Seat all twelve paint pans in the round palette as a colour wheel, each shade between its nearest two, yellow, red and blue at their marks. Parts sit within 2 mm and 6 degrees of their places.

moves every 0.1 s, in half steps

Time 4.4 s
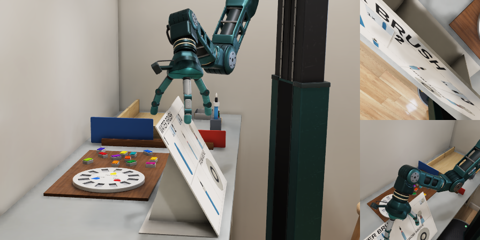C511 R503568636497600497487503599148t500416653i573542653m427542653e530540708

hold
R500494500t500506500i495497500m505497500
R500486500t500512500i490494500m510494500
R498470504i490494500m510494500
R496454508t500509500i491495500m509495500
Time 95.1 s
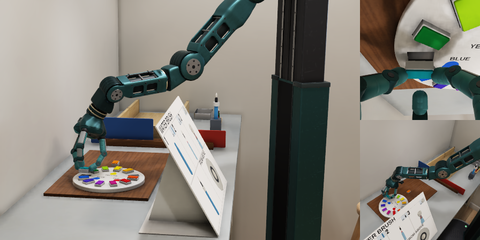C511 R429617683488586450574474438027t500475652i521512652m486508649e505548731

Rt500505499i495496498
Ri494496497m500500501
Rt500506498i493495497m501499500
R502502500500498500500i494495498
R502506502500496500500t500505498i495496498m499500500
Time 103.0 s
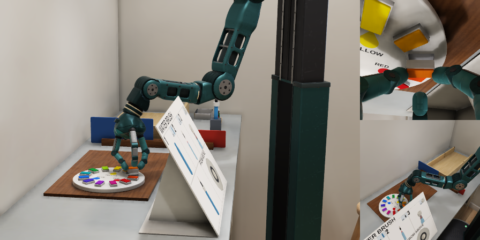C511 R466617684514586451595474482029t500475652i522513652m483510651e531566744

Ri498499499
Rt500503499i497498499m499500500
Rt500505498i494497497m502499499
R500500500t500506498i492496497m504497498
R500504498
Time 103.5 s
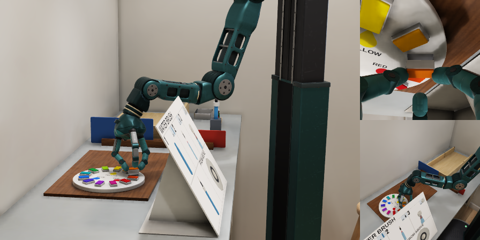C511 R466618684514586451595474483028t500476652i521512652m484509650e531566744

R500508498t500506498i492496497m504498499
R500508498
R502510500m501500500
R500510500t500505499i494497498m499501501
R500510500t500503499i496498499
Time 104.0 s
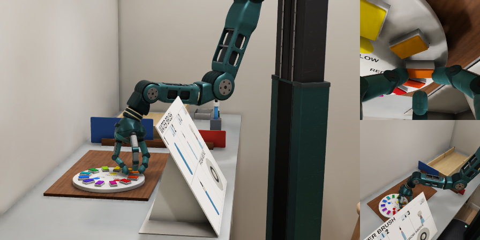C511 R466620683514586451595474483027t500476652i521512652m486508650e531566744

R500506500t500501499i499499499m499500500
Rt500499500i500500499
Rt500499500i501501500
Rt500498500i501501500m498501500
Rt500498500i502501500
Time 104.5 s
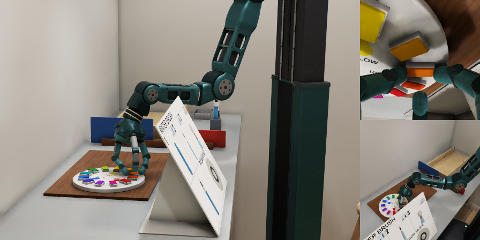C511 R466621683514586451595474483030t500474652i523513652m485509650e531566744

Rt500497500i503502500m497502500
Ri502501500
hold
Rt500498500i499500500
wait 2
R500490500
R500480502t500499500
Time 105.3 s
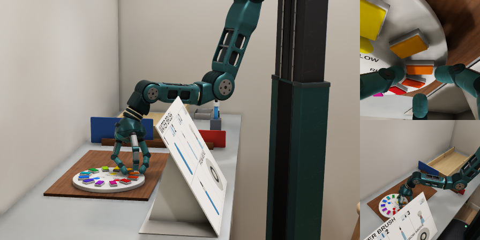C511 R466620683514586451595474483036t500471652i525514652m482510650e531566744

R497472512498500500500m496502501
R496472528496500498500t500498500i503502500m492505502
R493478554492500498500t500493500i508504500m487508502
R488484577490500497500t500488500i512507500m485509502
R487472589488500497500m488507501
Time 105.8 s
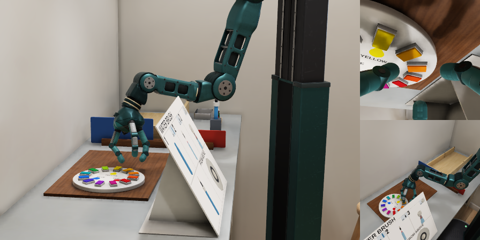C511 R464613697515582445595472484058t500462652i533519652m469518652e533567749

R487456593488500497500
R487456589490500497500
R490464580492500496500
R491460558494500496500
R492456538496500498500
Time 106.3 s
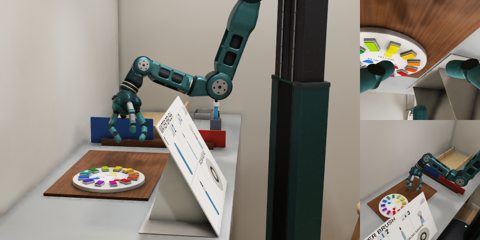C511 R461602716517577439594468486067t500458652i537521652m464521652e532568757

R497470518
hold
hold
hold
hold
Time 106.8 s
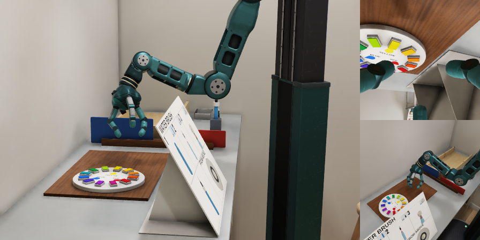C511 R461598718517577439594468486067t500458652i537521652m464521652e530567757

hold
hold
hold
hold
hold
